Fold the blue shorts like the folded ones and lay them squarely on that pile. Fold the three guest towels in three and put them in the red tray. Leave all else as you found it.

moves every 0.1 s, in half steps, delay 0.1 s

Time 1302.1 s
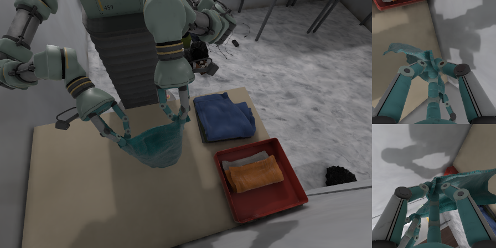C564 R462615294560547435513574566000t500490647i505505646m495504648e364613350 L501605306516581443541442429001t500508648i502492646m493494648e529594386

R497478490493504508500e515484494 L501496490490508490500
R499480489491504509500e515484494 L501498490488506491500
R499478489490504507500e511480494 L501498490489506492500
R498480488490504507500e508470493 L503498489489506492500
R498478488492504507500e510462493 L503498489489504492500
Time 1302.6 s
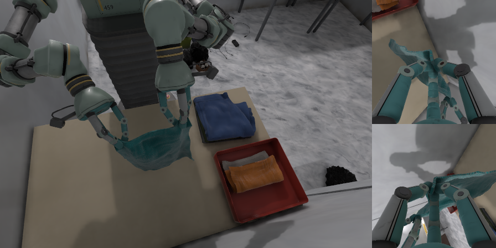C564 R462612291554547430510579561000t500490647i505505646m495504648e366608349 L501605302518575436531434431001t500508648i502492646m493494648e529598386

R498480488493506508500e508460493 L503498489489504492500
R500480488493506508500e511462494 L503498489489504492500
R500482488491504509500e509462495 L503498489491506491500
R500482487490504507500e507460496 L502498487491506491500
R498486488490504507500e505460497 L502500487489506492500
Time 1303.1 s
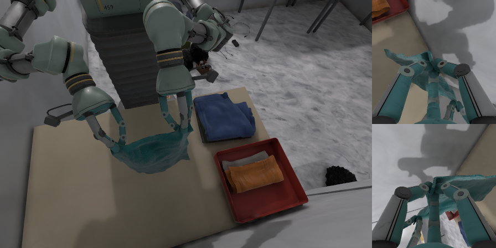C564 R461608287549546425508583556000t500490647i504505646m495504648e367599348 L502604299520569430525427436001t500508648i502492646m493494648e529601386

R498486488492506507500e510462497 L502498487489504492500
R500488487493506508500e511460499 L502498487489504492500
R501490486493504508500e515462499 L502496487489504492500
R501492486491504509500t500528481e513464500 L504498486487504493500
R499494485491504509500e518462499 L504498486485502494500
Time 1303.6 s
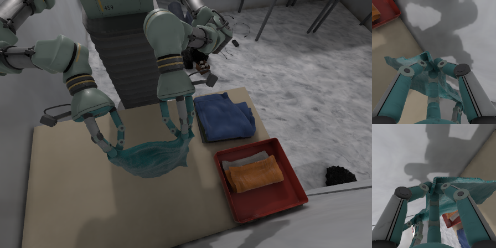C564 R461606283543544421505586550000t500490647i504505646m495504648e368590347 L503605295521562424518421441001t500508648i502492646m493494648e529604386

R500494487491506509500e521458500 L504498486486500496500
R500496487491506509500e523458501 L502500487486500496500
R500496484491506509500e526460502 L503498485486500496500
R499496482490506507500e524464503 L503498485486500496500
R502496483491504509500e527464504 L503498485486500496500
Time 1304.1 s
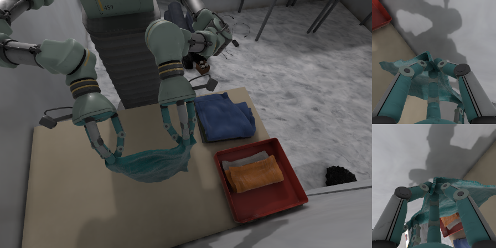C564 R461605279537541417500590544000t500490647i504505646m495504648e371580348 L504605291523553418514415449001t500508648i502493646m493494648e530607387

R502496483490504510500e530466504 L503498485485500497500
R499496482490504510500e531470503 L503498485485500497500
R499496482491506509500e534472504 L503500485486500496500
R499494482490506507500e536476503 L502498483486500496500
R502496483490506507500e536482503 L502498483486500496500
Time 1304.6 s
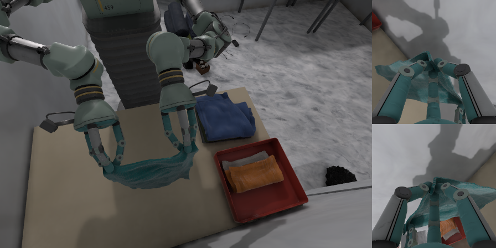C564 R461605275532538413495592538000t500490647i504505646m495504648e376572349 L504605286524544413512410458001t500508648i502493646m493494648e530609388

R500498484492504507500e533486502 L504498486486500496500
R500496487494504506500e529490503 L503498489489500497500
R498496492496502505500 L503498494
R501498497497502504500 L501498497495500498500
R500496500
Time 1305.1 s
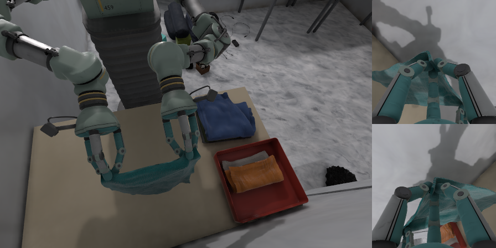C564 R461605270526534410492594533000t500490647i504505646m495504648e382567350 L506605282525535410510406466001t500508648i502493646m493494648e529611388

hold
L499496503500500500500
hold
hold
hold
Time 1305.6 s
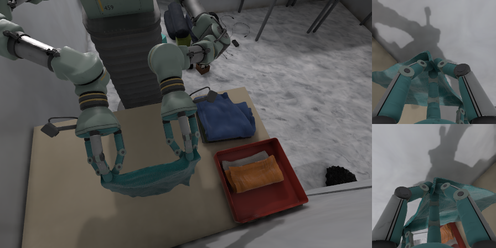C564 R461605269525534409491594533000t500490647i504505646m495504648e383567350 L506605282525534409509406467001t500508648i502493646m493494648e529611388

hold
hold
R497498504 L497496504
hold
hold
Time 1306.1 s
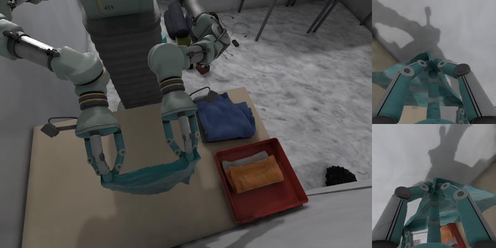C564 R461605269525534409491594533000t500490647i504505646m495504648e382567350 L506605282525534409509406467001t500508648i502493646m493494648e529611388

hold
hold
hold
hold
hold
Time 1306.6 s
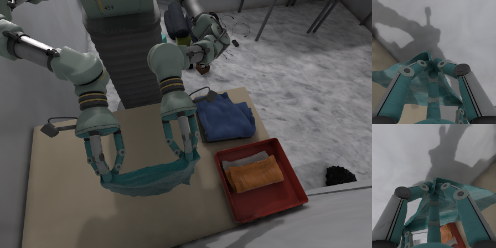C564 R461605269525534409491594533000t500490647i504505646m495504648e382567350 L505605282525534409509406467001t500508648i502493646m493494648e529611388

hold
hold
hold
hold
hold
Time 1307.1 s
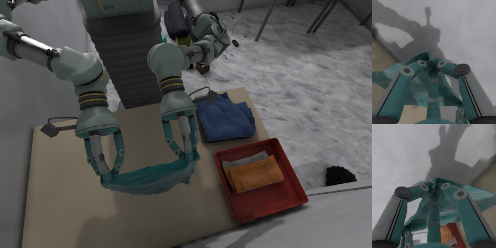C564 R461605269525534409491594533000t500490647i504505646m495504648e382567350 L505605282525534409509406467001t500508648i502493646m493494648e529611388

hold
hold
hold
hold
hold
hold
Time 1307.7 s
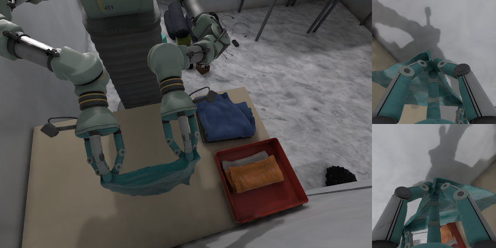C564 R461605269525534409491594533000t500490647i504505646m495504648e382567350 L505605282525534409509406467001t500508648i502493646m493494648e529611388

hold
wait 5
R497494504
Re505506502 L500494504e495504496
Le495506496
R500498504e505516502 Le494508494
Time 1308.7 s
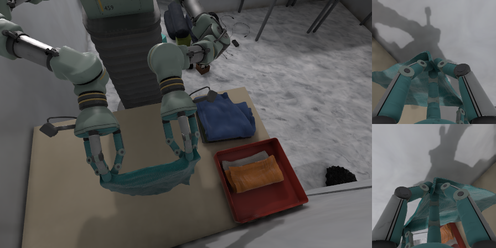C564 R461604269525534409491594533000t500490647i504505646m495504648e382567350 L505605282525534409509406468001t500508648i502493646m493494648e529611388

Re505518502 Le493508492
Re506522503 Le493510492
Re506524506 Le493514490
R499494503e506526506 L497494504e493514490
Re506526506 Le490514490
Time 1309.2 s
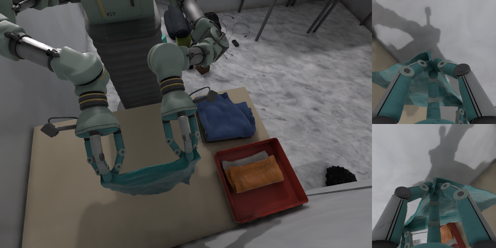C564 R461605270525534409491594533000t500490647i504505646m495504648e382569351 L505605282525534409509406467001t500508648i502493646m493494648e529614387

Re506526506 Le491514491
Re506528506 Le491514491
Re507530508 Le491514491
Re507532508 Le489514492
Re509532509 Le489516492
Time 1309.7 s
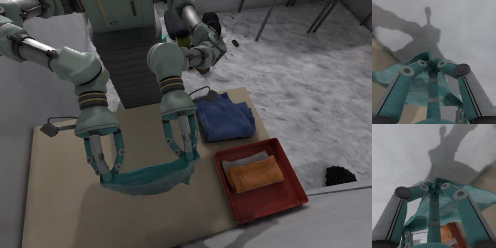C564 R461605270525534409491594533000t500490647i504505646m495504648e382574353 L505605282525534409509406467001t500508648i502493646m493494648e528617385

Re509532509 L499494503e486516492
Re509532509 Le487516493
Re509534509 Le487514493
Re511534508 Le487514493
Re511536508 Le485514494
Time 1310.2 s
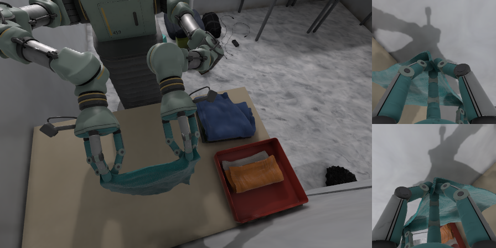C564 R461604269525534409491594533000t500490647i504505646m495504648e383580355 L505604282525534409509406467001t500508648i502493646m493494648e526621384

Re511536508 Le485514494
Re513536507 Le485514494
R499498503e513532507 Le486512496
Re512526505 L500498504e489510497
Re510522501 L500498504e492508498
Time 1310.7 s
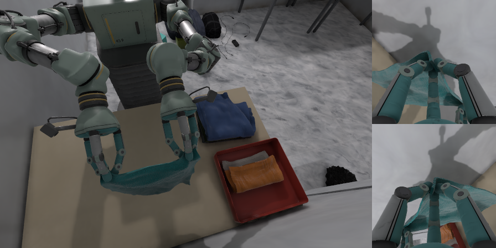C564 R461605269525534409491594533000t500490647i504505646m495504648e384586358 L505604282525534409509406467001t500508648i502493646m493494648e523624383

R498498505e509518500 Le492506498
hold
hold
R499500503
hold
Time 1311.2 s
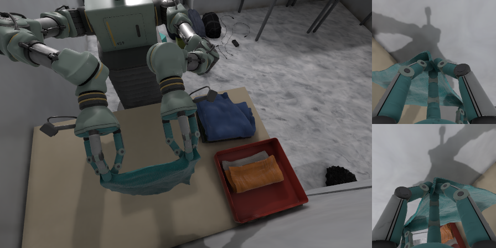C564 R461604270525534409491594533000t500490647i504505646m495504648e384589359 L505604282525534409509406467001t500508648i502493646m493494648e522625383

hold
hold
R499498503
hold
hold
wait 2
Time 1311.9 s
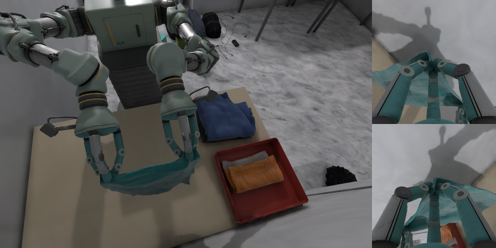C564 R461605270525534409491594533000t500490647i504505646m495504648e385589359 L505605282525534409509406467001t500508648i502493646m493494648e522625383

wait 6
B500501500
B500506500
B500514500
B500523500
B500532500
B500541501
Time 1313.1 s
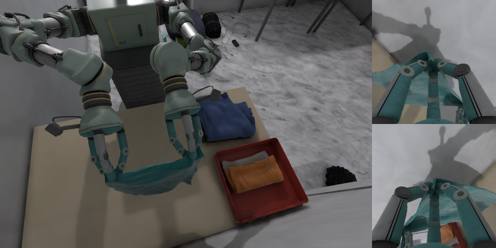C564 R464605270526534410491594533000t500490647i504505646m495504648e390589360 L509604283525534409509406467001t500508648i502493646m493494648e528625384

B500548501
L503498505 B499554500
B499559500
B500564500
B500567501
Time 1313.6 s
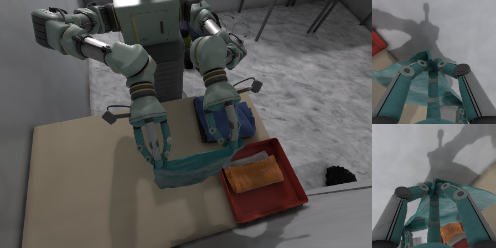C564 R491605278525534410491594533000t500490647i504505646m495504648e415589367 L536605290525534409509406467001t500508648i502493646m493494648e553625392

B500569501
B500569501
B500568500
B499566500
B499564500
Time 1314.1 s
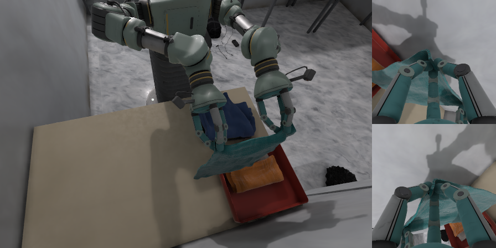C564 R527605288526534410491594533000t500490647i504505646m495504648e450589377 L572605301526534409510406467001t500508648i502493646m493494648e588625402

B500560501
B500554501
B500547500
B500540500
B500533500
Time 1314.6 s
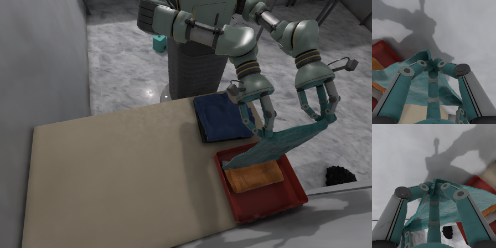C564 R558605297526534410490594533000t500490647i504505646m495504648e480589386 L602605310526534409510406468001t500508648i502493646m493494648e618625411

B499524500
B500515500
hold
hold
hold
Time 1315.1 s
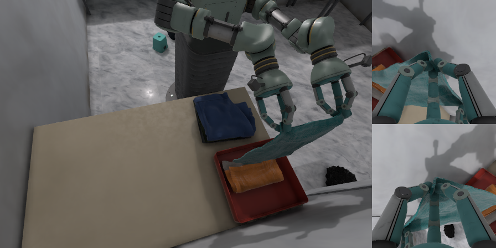C564 R568604301526534410491594533000t500490647i504505646m495504648e491589389 L613604313526534409510406468001t500508648i502493646m493494648e628625414

hold
hold
hold
hold
hold
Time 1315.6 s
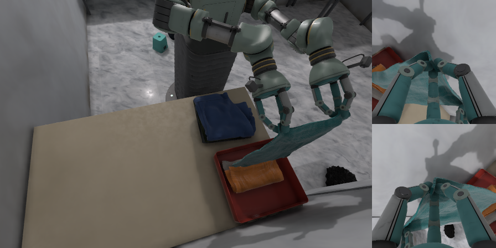C564 R567605300526534410491594533000t500490647i504505646m495504648e491589389 L612605312526534409509406467001t500508648i502493646m493494648e628625414

hold
hold
hold
hold
hold
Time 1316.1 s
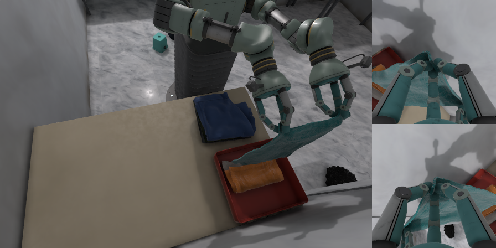C564 R567605300526534410491594533000t500490647i504505646m495504648e491589389 L612605312526534410509406467001t500508648i502493646m493494648e628625414

hold
hold
hold
hold
hold
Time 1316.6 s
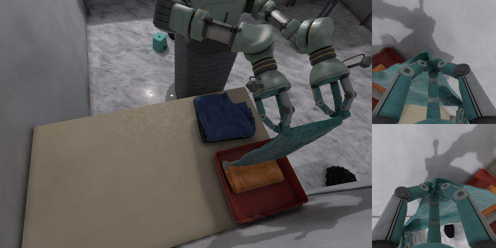C564 R567605300526534410491594533000t500490647i504505646m495504648e491589389 L612605312526534409509406467001t500508648i502493646m493494648e628625414

hold
hold
hold
hold
hold
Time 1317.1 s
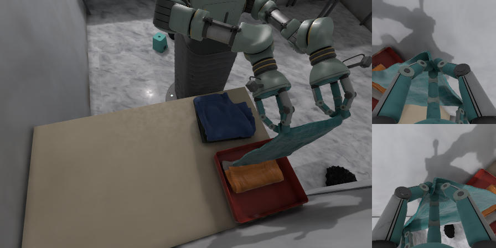C564 R567605300526534410491594533000t500490647i504505646m495504648e491589389 L612605312526534409509406467001t500508648i502493646m493494648e628625414

hold
hold
hold
hold
hold
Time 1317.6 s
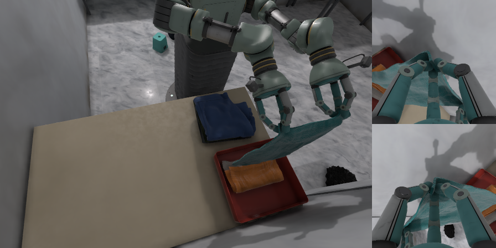C564 R567605300526534410491594533000t500490647i504505646m495504648e491589389 L612605312526534409509406467001t500508648i502493646m493494648e628625414

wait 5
R499498503 L501498502
R500500500 L500500500
R501504493497500499500 L502504495497500499500
R502508487 L501506490
R504512482495500498500 L504510482495500498500
R506512478493500499500 L504514477495500498500
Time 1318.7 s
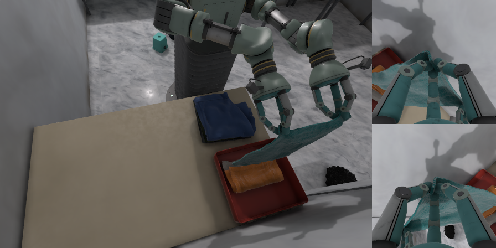C564 R568606299526533409491594532000t500490647i504505646m495504648e491590388 L612606311526533409509406468001t500508648i502493646m493494648e628626414

R505514477492500498500 L504516475494500497500
R504516475 L504516475492500498500
R504516473494500497500 L507516476492500498500
R504516473493500499500 L507518476
R506516474492500498500 L507516476495500498500
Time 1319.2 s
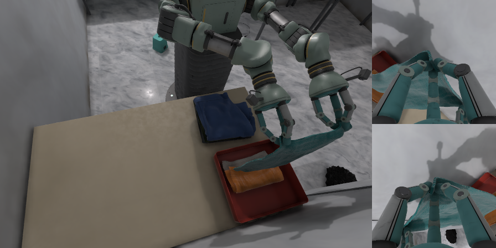C564 R569609292526529408492596528000t500490647i504505646m495504648e494595385 L613609305526528408508404473001t500508648i502493646m493494648e627628413

R506516474492500498500 L506516474492502498500
R506516474492500498500 L506516474492502498500
R504516475493502499500 L504516475492500498500
R504516475493500499500 L504516475495500498500
R503516476495500498500 L504516477495500498500
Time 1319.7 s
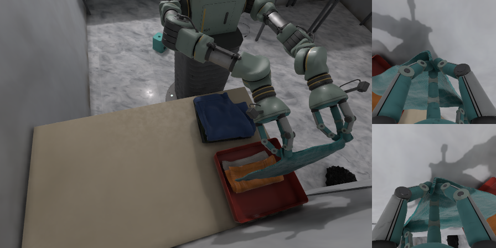C564 R570613286527524407494597523000t500490647i504505646m495504648e497601383 L615613299526524406506403477001t500508648i502493646m493494648e625630412

R502514478495500498500 L506512481495500498500
R503510485495500498500 L503510485495500498500
R504506491 L503506489
R502502495 L502504495497500499500
R500500500
